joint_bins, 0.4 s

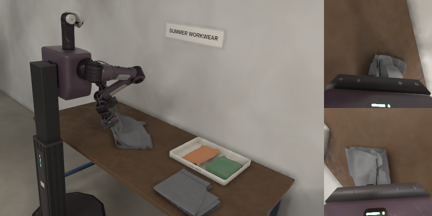R joints 83 7 -138 122 -78 -42 -17, 286 -167 888, 35 -27 -90, -70 56 -44, 5. L joints 78 40 -117 99 -32 -33 12, 523 135 889, 47 -11 -88, 70 -56 44, 7. Torso joints 854. Base. Camera -808 -1480 1757, 71 60 -36, 67 -74 8

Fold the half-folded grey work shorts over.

108 81 112 106 127 136 164 16 117 143 110 135 165 121 106 16 128 128 128 128
